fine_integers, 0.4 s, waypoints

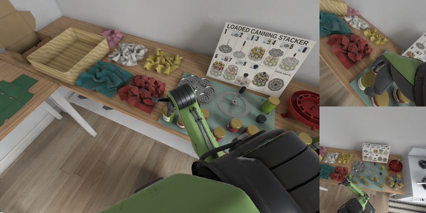R 420 -221 108, -4 15 -99, 84 -52 -11, 60, tips 15 9 124, 24 84 125, 7 85 126, -10 40 66. Base. Head -25 57. Camera 113 -30 676, 49 -23 -84, -42 -91 0
41981,-22098,10807,-26177,-14448,-570,6017,1501,929,12445,2421,8419,12548,667,8474,12569,-1014,4035,6599,0,0,0,-4365,9964

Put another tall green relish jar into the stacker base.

42014,-22121,9215,-26099,-14594,-560,6030,1503,905,12445,2419,8435,12548,664,8490,12572,-1019,4077,6576,0,0,0,-4361,9957
